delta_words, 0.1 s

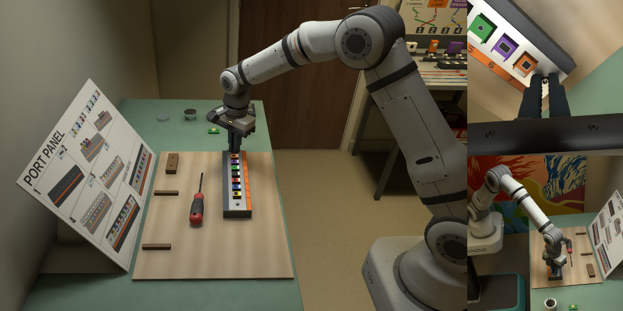R 20 616 849, 0 100 0, -77 0 64, 7. Base. Camera 674, 2 60 80, 100 -3 0

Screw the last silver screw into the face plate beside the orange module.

R right 0 cw 11 close 7
